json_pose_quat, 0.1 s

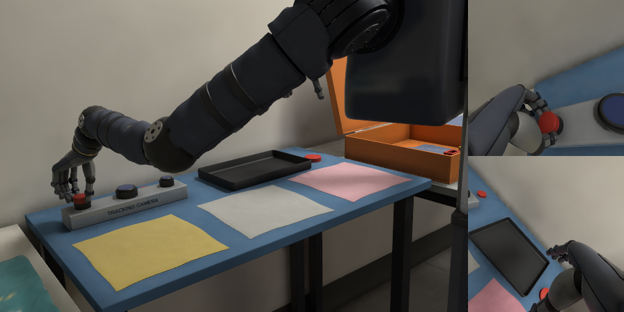R 457 -311 243, 0 0 -100, 100 0 0, 96, tips 15 -12 123, 21 106 124, 4 106 125, -13 107 122, -28 104 102. L 725 273 69, 3 0 -100, -100 -9 -3, 31, tips 14 -24 124, 20 -70 125, 4 -69 125, -12 -62 122, -28 -64 109. Base. Camera -254 855 441, 62 -74 -26, -77 -63 -6
{"right": {"position": [0.457, -0.311, 0.243], "rotation": [0.000, 0.707, 0.707, 0.001], "gripper": 0.096, "thumb": [0.015, -0.012, 0.123], "index": [0.021, 0.106, 0.124], "middle": [0.004, 0.106, 0.125], "ring": [-0.013, 0.107, 0.122], "little": [-0.028, 0.104, 0.102]}, "left": {"position": [0.725, 0.273, 0.069], "rotation": [0.010, -0.737, 0.675, -0.010], "gripper": 0.031, "thumb": [0.014, -0.024, 0.124], "index": [0.020, -0.070, 0.125], "middle": [0.004, -0.069, 0.125], "ring": [-0.012, -0.062, 0.122], "little": [-0.028, -0.064, 0.109]}, "base": [0.000, 0.000, 0.000]}

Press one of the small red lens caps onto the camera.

{"right": {"position": [0.459, -0.311, 0.242], "rotation": [0.000, 0.707, 0.707, 0.000]}, "left": {"position": [0.723, 0.273, 0.068], "rotation": [0.007, -0.738, 0.675, -0.006], "thumb": [0.014, -0.022, 0.124], "index": [0.021, -0.071, 0.125], "middle": [0.004, -0.070, 0.125], "ring": [-0.012, -0.064, 0.122], "little": [-0.028, -0.066, 0.109]}}
